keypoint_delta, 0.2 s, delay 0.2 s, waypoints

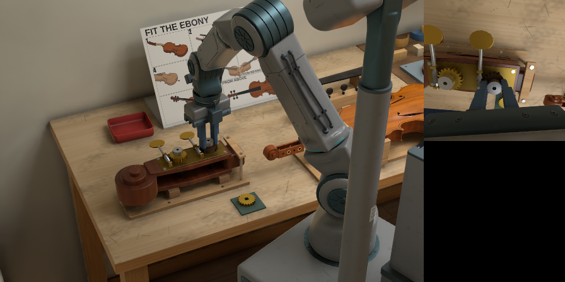R -38 1041 1483, 0 100 0, 83 0 56, 24. Base. Camera 1173, -2 57 82, 100 3 0

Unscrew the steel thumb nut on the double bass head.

R499500500521501515481500487 B501500500
